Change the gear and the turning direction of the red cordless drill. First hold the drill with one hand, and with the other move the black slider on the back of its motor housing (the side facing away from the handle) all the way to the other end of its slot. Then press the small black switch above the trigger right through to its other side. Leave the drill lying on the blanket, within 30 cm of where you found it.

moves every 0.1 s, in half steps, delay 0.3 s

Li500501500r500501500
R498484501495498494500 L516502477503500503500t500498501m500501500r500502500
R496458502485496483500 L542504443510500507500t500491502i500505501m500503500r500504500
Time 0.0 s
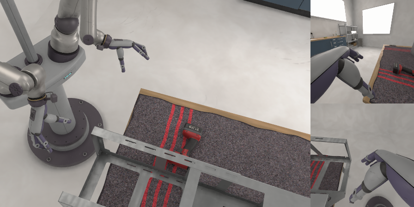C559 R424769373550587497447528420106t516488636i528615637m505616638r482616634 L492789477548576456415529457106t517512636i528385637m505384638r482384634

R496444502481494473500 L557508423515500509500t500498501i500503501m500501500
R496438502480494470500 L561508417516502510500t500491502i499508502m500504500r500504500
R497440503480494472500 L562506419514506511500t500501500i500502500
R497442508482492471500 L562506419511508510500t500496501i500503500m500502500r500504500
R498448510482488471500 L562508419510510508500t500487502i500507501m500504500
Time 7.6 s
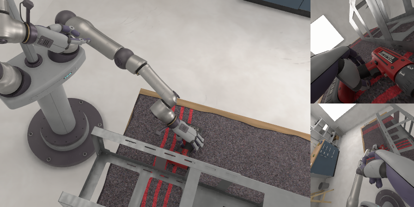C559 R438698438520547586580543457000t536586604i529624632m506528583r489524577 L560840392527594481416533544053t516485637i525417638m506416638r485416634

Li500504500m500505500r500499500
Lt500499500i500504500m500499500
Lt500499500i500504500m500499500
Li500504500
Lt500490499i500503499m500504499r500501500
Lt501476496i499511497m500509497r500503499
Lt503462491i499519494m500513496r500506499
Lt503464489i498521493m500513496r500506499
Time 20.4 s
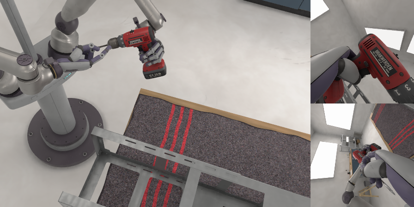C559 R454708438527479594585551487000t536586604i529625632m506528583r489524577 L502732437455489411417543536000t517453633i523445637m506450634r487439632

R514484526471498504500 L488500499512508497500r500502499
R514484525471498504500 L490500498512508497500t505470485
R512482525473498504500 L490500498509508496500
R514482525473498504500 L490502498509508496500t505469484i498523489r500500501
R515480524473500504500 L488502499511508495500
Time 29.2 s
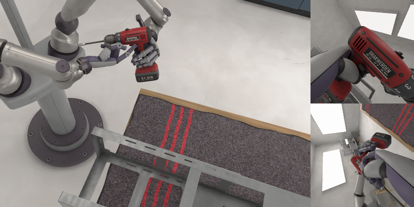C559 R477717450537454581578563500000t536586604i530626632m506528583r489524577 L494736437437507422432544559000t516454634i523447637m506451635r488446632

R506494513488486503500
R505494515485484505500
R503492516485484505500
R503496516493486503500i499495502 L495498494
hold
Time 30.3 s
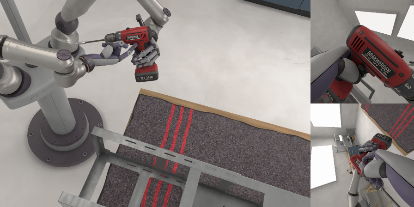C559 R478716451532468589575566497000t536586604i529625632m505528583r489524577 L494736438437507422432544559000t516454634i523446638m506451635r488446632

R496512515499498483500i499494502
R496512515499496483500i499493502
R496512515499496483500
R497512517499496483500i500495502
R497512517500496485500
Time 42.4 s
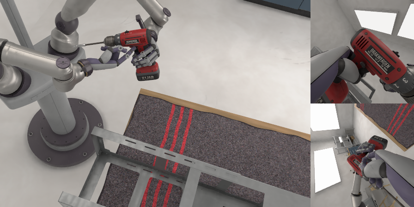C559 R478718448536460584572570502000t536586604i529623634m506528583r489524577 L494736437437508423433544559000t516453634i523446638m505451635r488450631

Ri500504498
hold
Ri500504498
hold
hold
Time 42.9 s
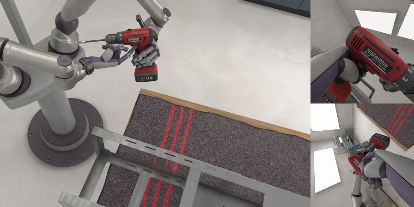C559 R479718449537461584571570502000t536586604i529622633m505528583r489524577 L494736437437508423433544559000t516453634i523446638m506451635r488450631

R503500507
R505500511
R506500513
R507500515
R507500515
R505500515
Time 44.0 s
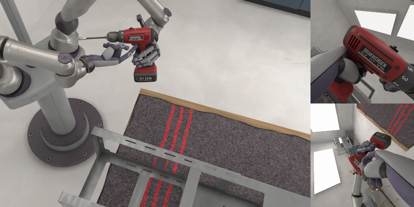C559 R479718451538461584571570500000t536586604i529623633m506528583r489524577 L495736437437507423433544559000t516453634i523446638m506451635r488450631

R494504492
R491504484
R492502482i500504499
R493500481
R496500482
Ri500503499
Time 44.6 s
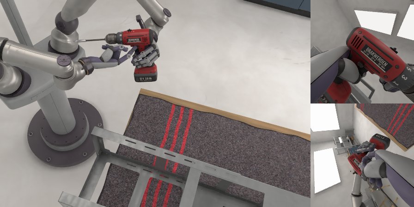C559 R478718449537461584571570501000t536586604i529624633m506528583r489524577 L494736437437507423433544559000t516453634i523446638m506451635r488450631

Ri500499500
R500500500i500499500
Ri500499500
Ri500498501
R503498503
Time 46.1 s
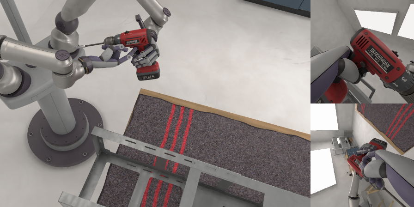C559 R479718448538469587571571495000t536586604i529625632m506528583r489524577 L494736437437508422432544559000t516453634i523446638m506451635r488450631

R501498517492498502500
R501498513
Ri500497501
hold
hold
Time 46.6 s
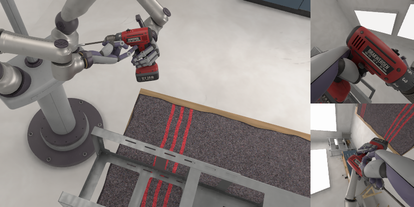C559 R479717451540478589569571487000t536586604i530625632m506528583r489524577 L494736437437508422432544559000t516453634i523446638m505451635r488450631

R503504507510488502500i500497502
R506506508518482505500
Ri500496502
R501502511507492501500i500498501
Ri500497501
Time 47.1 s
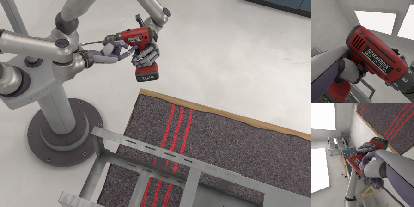C559 R479717451537476590569572491000t536586604i529625633m506528583r489524577 L494736437437507422432544559000t516453634i523446638m505451635r488450631

Ri500498501
R501502511
R499500498506492504500
R495500485509490505500i500499500
R494500472511492504500i500499500
R488498464512494503500
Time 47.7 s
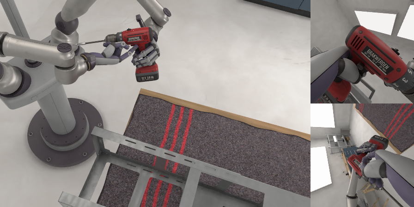C559 R480717451536473590568573495000t536586604i529624633m505528583r489524577 L494736437437507422432545559000t516453634i523446638m506451635r488450631

R483498457513498500500i500498500
R480500456511502499500i500499500
R487500471506502499500i500501500
hold
hold
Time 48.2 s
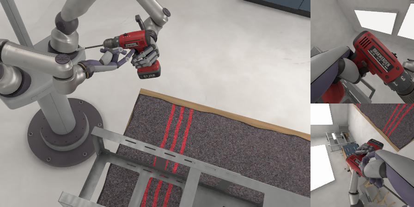C559 R477717443533466588566575504000t536586604i529623633m505528583r489524577 L494736436437508422433544559000t516453634i523446638m506451635r488450631

hold
R473486479 L515496517516502492500
R446470459 L530494532529502487500
R433466449 L538490540535500484500
R435474450 L537494538537498485500
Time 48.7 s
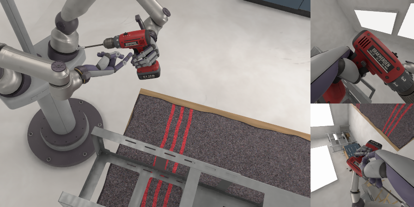C559 R475716439534464587566575505000t536586604i529624633m505528583r489524577 L494736436437508422433544559000t516453634i523446638m505451635r488450631

R433482449 L535494539537496485500
R432490448 L536494536536494488500
R430496448 L535494532535492490500
R429498451 L530498528536490492500
R430500453 L530504522537490494500
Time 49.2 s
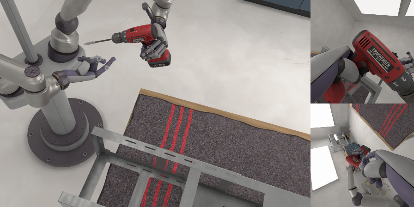C559 R458709426534464587566575505000t536586604i529624633m506528583r489524577 L503737446440537429438535570000t516453634i523446638m506451635r488450631

R431500450 L527508516537490494500
R431500450 L526514508538488496500
R433500454 L522518501538488496500
R459500473 L522524494536488497500
R487500491 L519528489536490497500
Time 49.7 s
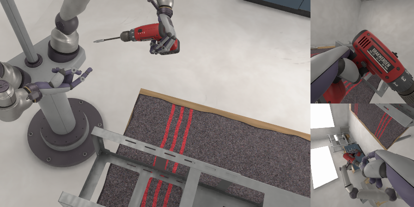C559 R439709413534464587566575505000t536586604i529624633m506528583r489524577 L512739453449561439433517573000t516453634i523446638m505451635r488450631

L516532482536490497500
L515534475536490497500
L513538472537490494500
L512542468535490490500
L510548465535490490500
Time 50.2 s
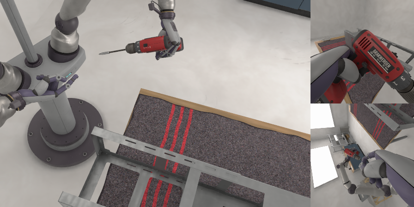C559 R429709406534464587566575505000t536586604i529624633m505528583r489524577 L518748452456579456426497568000t516452634i523446638m506451635r488450631

L511558462533492491500
L510568456533494489500
L509574452531496490500
L505578449527498492500
L503580450523500492500
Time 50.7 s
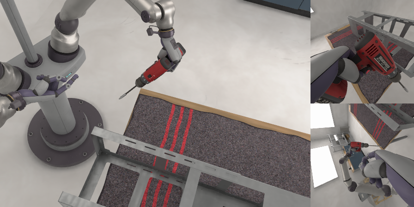C559 R430709406533464587566575506000t536586604i529624633m506528583r489524577 L522763444465592480420482557000t516452634i523446638m506451635r488450631

L503580450519502493500
L502582451518504496500
L500582452514502498500
L500580452513502499500
L500578452512502497500
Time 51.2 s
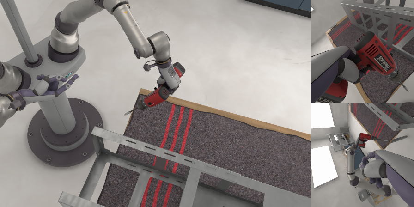C559 R430709406533464587566575506000t536586604i529624633m505528583r489524577 L524786431472596502418475552000t516452634i523445638m506451635r488450631

L499582450511502495500
L499584450508504494500
L500576456507502492500t505471485r500504498
L501544473
hold
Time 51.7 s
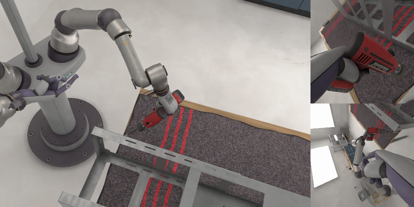C559 R430709406533464587566575506000t536586604i529624633m506528583r489524577 L523810418474595515419470550000t516452634i523445638m506451635r488447632

hold
hold
L509510491497496493500
L515526484496492491500
L516534482496488491500m500507496
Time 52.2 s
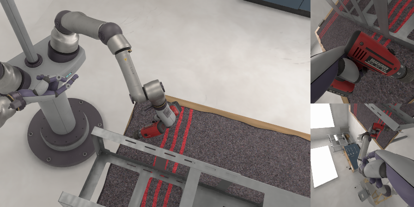C559 R430709406533464587566575506000t536586604i529624633m506528583r489524577 L523822412476595519419470550000t516452634i523445638m505451635r488448632

L518530481495488489500
L518530481495488489500r500503499
L516528482495490489500
L517526484498492490500
L518526487498492492500t504471485r500504498
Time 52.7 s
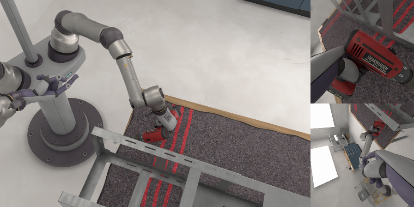C559 R430709406533464587566575506000t536586604i529624633m506528583r489524577 L526829409479597515415475546000t516452634i523445638m505451635r488448632

L519522489
L518520492
L519524493r500501499
L517528494497498499500t503477490i498519492m500505497
L514520498t501492497i499507497m500502499
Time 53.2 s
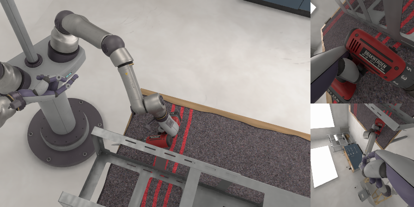C559 R429709406533464587566575506000t536586604i529624633m505528583r489524577 L530837404482598511412479542000t516452634i523445638m505451635r488449631

L509504500496500495500t500501500i500500499m500499500r500499501
L510498502496500491500t500501500i500498500r500498501
L512498501496500491500t499499500i500499500r500499501
L512498503495502489500t499499500i500499500m500499500r500499500
L513498505492504486500t499501499i500496500m500496500r500497500
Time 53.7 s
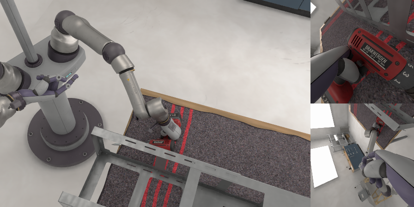C559 R430709406533464587566575506000t536586604i529624633m506528583r489524577 L533842403483598511412480542000t517454634i523445638m506451636r488450630

L513498505491504484500t498510500i501486499m500486501r499488501
L511498504491504484500t498507501i501488500m500491501r499491502
L509498505491504484500t498513502i502484499m500486502r499494501
L505498506491504484500t500510502i501486500m500491502r499493500
L503496505492504486500t500514501i502482499m500486501r499489500
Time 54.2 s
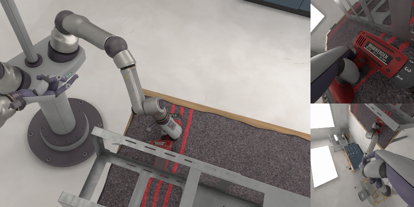C559 R430709406533464587566575506000t536586604i529624633m506528583r489524577 L536842403494600506411492544000t517459634i523442637m506446636r488445631

L500496504492504488500i500496501m500492500r499489499
L499498507494504487500t499515499i500497501m500489499r499486499
L499500507494504487500t500504500i500501502m500493500r499491500
L500498504493504490500t500505500i501494501m500490500r499492500
L500498504495504494500t500501500i500495500m500495500r500498501
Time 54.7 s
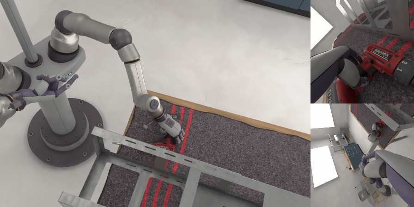C559 R429709406533464587566575506000t536586604i529624633m505528583r489524577 L538842404507600498412507548038t516479637i525420636m506427638r486427634

L500500504496502495500t500507500i501491500m500491500r499493500
L501500502498502496500t500507500i501492500m500492500r499493500
Lm500494500
L500500500500500500500t500504500
Lt499502500
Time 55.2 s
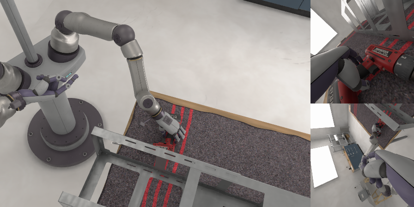C559 R429709406533464587566575506000t536586604i529624633m506528583r489524577 L538841405516598493415517550053t517486637i525416638m505416638r485415634

L498502501
hold
L500502500499500498500t500498500i500502500m500502500r500502500
L500500500496494495500t500494500i500503500r501506500
L500498500491490491500t500497500i500502500r500502500
L500498500490488487500t500495500i500503500m500501500r500505500
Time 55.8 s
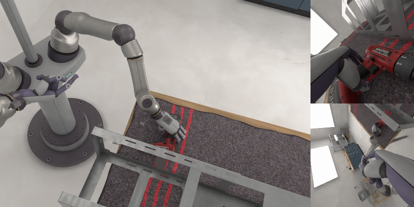C559 R429709406533464587566575506000t536586604i529624633m506528583r489524577 L538841405517598493415518550062t517489637i526410638m506410638r485409633

L502498499490488487500t501483498i499510499m500506499r500504500
Lt501497500i500501500m500501500r500502500
L501500497497498497500t502486498i499507499m500505499r500504500
L502500499t501503501i500496501m500499501r500498500
Lt500500501i500502500m500502500r500502500
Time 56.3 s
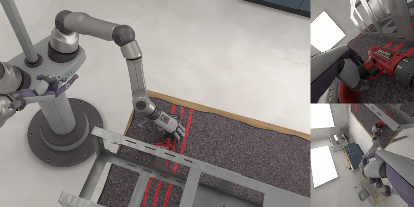C559 R429709406533464587566575506000t536586604i529624633m506528583r489524577 L538840405526596488413529541049t515482636i525417638m506414637r485416634

Lt500504501i500504501m500504501r500505500
Lr500505500
Li499505500m500505500r500505500
Lt500501500i499507500m500505500r500504500
Li499507500m500505500r500504500
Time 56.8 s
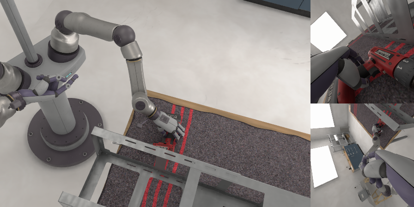C559 R429709406533464587566575506000t536586604i529624633m506528583r489524577 L539840405527595487413530540044t517479637i525420638m506418638r486419634

Li499507500m500505500r500504500
Li500502499m500505500r500504500
Li500501499m500505500r500504500
Lm500505500r500499500
Lt500494499i500505499m500501499r500501500
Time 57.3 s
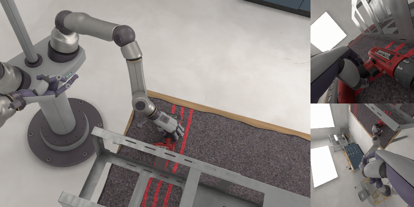C559 R429709406533464587566575506000t536586604i529624633m506528583r489524577 L539840405527595487413530540037t517480637i524428639m506425638r486425634

Lt501481496i499512497m500504497r500503499
Lt502468491i498519494m500509496r500504499
Lt504461486i498525491m500512495r500506498
Li498524491
Lt504463487i498524491m500512496
hold
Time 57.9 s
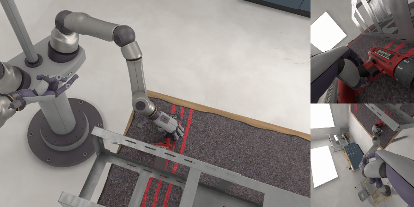C559 R429709406533464587566575506000t536586604i529624633m505528583r489524577 L539840405527596487413530540030t517475636i524429638m506428637r486426634

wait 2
L507486497
L516478492500504500500
L535476484500508500500
L547482478500510500500
L552482474500512500500
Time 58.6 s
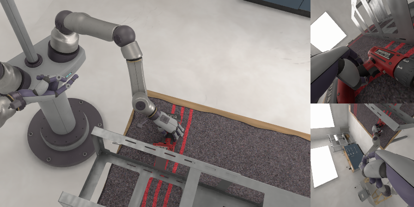C559 R430709406533464587566575506000t536586604i529624633m505528583r489524577 L539840405526596487413529540028t517475636i524430638m506429638r486427633

L553486476500514500500
L553492476500512500500r500503500
L544500480501510502500t504461485
L530504484498508501500
L518508492498504501500
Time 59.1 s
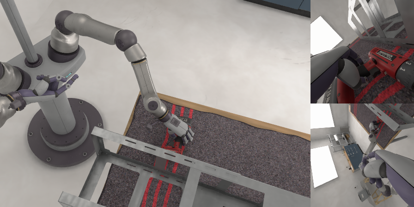C559 R430709406533464587566575506000t536586604i529624633m506528583r489524577 L551837398526595485418530550028t517475636i524430638m506430637r486428633

L507506497500502500500r500505499
hold
hold
hold
L501500502t502480495i499512497m500506498r500503499
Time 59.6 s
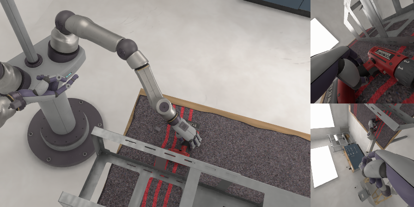C559 R430709406533464587566575506000t536586604i529624633m506528583r489524577 L558840394524596483422529555028t517475636i524430638m506429638r486428634

Lt500499500i500499500m500499500r500500499
Lt500501500r500499500
Lt500501500i500499500m500498500r500498500
Lt500501500i500499500m500498500r500498500
L498500501t500501500i500498500m500497500r500497500
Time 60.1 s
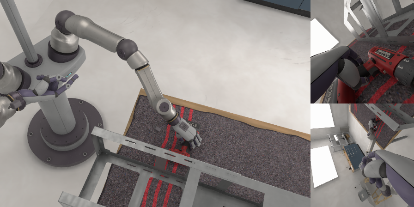C559 R429709406533464587566575506000t536586604i529624633m505528583r489524577 L559840394524595483422530555031t517476637i524429638m506428638r486427634

Lt500506499i501489499m500491499r499491500
Lt500510500i502483499m500487500r499488500
Lt500508500i501488500
Lt500502500i500495500
Lt500499500i500501500
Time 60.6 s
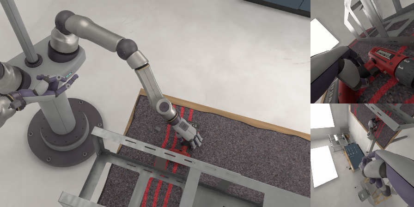C559 R429709406533464587566575506000t536586604i529624633m506528583r489524577 L559840395524595483422530554043t517481636i525422638m506421638r486421634

Lt499498501
L496492502t499500501i500499500m500498500r500498500
L494472505
L490458507t500503500i500497500m500497500r500496500
L487452510
L483448516t500505500i500496500m500496500r500496500
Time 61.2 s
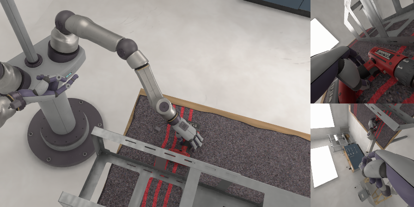C559 R430709406533464587566575506000t536586604i529624633m505528583r489524577 L558839395524596483422529555055t516484637i526413638m506413638r485413634

L478438528
L472432539t500504500i500495500m500496500r500496500
L469430547
L469428552t501504500i500496500m500496500r500496500
L469430552r500497500
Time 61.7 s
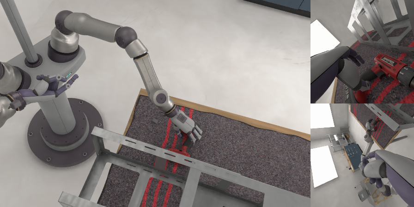C559 R429709406533464587566575506000t536586604i529624633m506528583r489524577 L554825399524595483422530554064t516489637i526409638m506408638r485408634

L467430553t500505500i500496500m500495500r500496500
L467430553
L475446542
L489476520
L497496503
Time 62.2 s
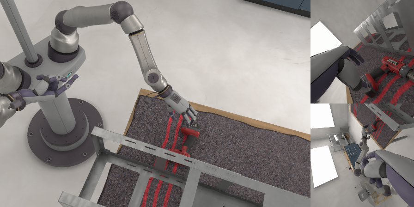C559 R429709406533464587566575506000t536586604i529624633m505528583r489524577 L545806413525595483422530554074t517494637i527404638m506403638r484403634

hold
hold
hold
hold
hold
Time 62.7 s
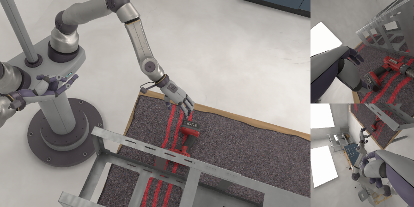C559 R429709406533464587566575506000t536586604i529624633m505528583r489524577 L542799418524596483422530555078t516496637i527402638m506401638r484401634

hold
hold
hold
hold
hold
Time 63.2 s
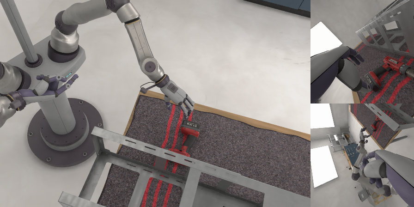C559 R429709406533464587566575506000t536586604i529624633m505528583r489524577 L542799418524596483422529555078t516496637i527402638m506401638r484401634

hold
hold
